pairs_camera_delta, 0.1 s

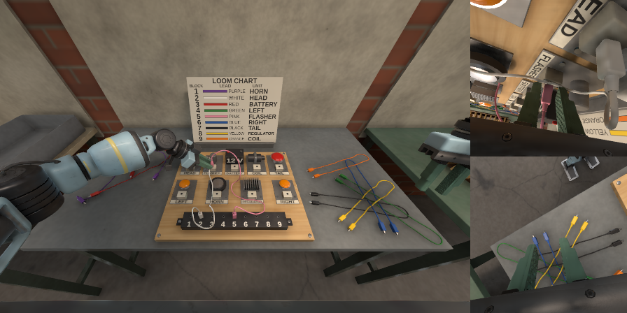R 466 71 369, -8 88 47, -96 -20 21, 30. L -111 31 658, 64 41 65, -27 -68 68, 21. Base. Head 0 45. Camera 544, 0 -71 -70

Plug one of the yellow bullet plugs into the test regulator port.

R: position x=-1 y=+4 z=+6 rotation rx=-1.0 ry=+1.8 rz=+2.5 | L: position x=-7 y=-8 z=-12 | base forward=+0 left=+0 turn_left=+0.0
